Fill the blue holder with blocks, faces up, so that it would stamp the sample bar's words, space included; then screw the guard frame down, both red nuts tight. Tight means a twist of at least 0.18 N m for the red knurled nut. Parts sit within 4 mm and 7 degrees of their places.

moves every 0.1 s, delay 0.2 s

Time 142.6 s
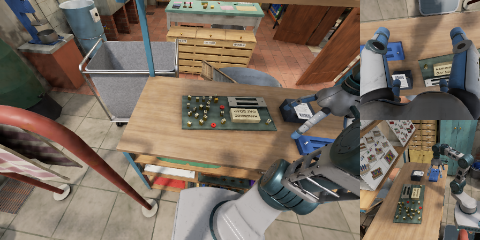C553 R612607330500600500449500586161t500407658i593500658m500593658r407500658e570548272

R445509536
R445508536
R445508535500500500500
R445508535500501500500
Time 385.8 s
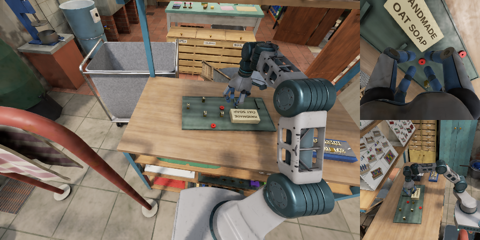C553 R567639392500600500401500489034t500473658i527500658m500527657r474500658e576567319

R491520505501497500500
R497517501
R500510500501499501500
hold
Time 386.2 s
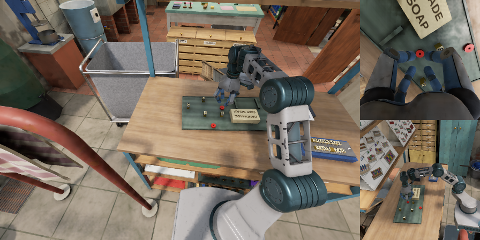C553 R560646397500600500402500482034t500473658i527500658m500527657r474500658e570571326

R501500500500500500500
hold
hold
R500508500
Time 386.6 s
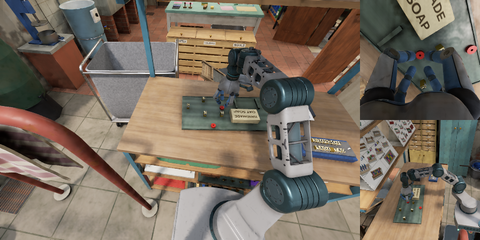C553 R560648397500600500402500482034t500473658i527500658m500527657r474500658e571571326

R500517500
R499520500
R500518500
R500514499
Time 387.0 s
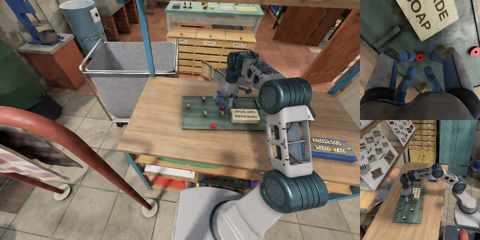C553 R560652397500600500402500482034t500473658i527500658m500527657r474500658e570572327

R500510499
R500505500
hold
hold
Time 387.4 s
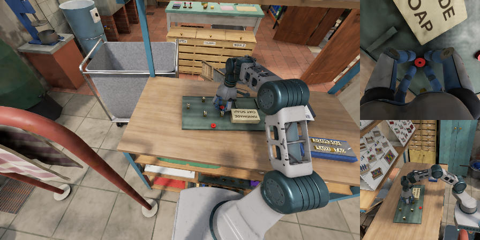C553 R560658397500600500402500482034t500473658i527500658m500527657r474500658e570574328

R500501500
hold
R500502500
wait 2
Rt500505500i494500500m500495500r505500500
hold
Rt500506500i494500500m500495500r506500500
Rt500506500i494500500m500495500r506500500
Rt500506500i494500500m500495500r505500500
